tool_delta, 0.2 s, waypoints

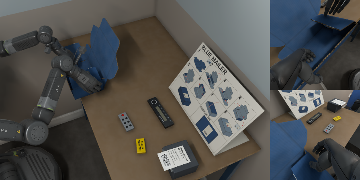R -192 986 845, 14 80 59, 73 31 -60, 31, tips 14 22 124, 21 68 125, 4 69 125, -13 69 122, -28 71 109. L -375 1055 986, -19 96 -19, -97 -22 -12, 67, tips 15 -6 124, 21 -93 125, 4 -83 125, -12 -85 121, -28 -89 109. Base. Camera 1941, 0 78 62, 100 0 0

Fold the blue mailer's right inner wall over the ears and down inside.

R500500508512500498519t495485499i500502500m500502500r500502500l501502500 L498499516496502501510t500499500i500500500m499477502r498480499l500500499 B500500500
